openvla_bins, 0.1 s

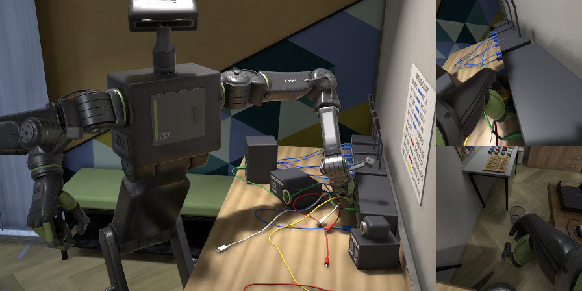R -267 182 964, 55 78 30, -33 53 -78, 8, tips 18 31 106, 18 64 108, 6 44 74, -10 40 66, -21 39 60. L 449 185 1687, 34 87 35, -14 42 -90, 12, tips 17 -29 107, 17 -67 109, 6 -45 63, -10 -43 56, -22 -42 51. Base. Camera 794, 0 -94 -35

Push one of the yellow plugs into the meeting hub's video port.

128 128 128 128 128 128 21 128 128 128 128 128 128 128 128 128 128 128 128 128 128 128 126 128 129 127 129 129 41 128 128 128 128 128 127 128 129 130 128 128 129 128 128 129 128 128 128
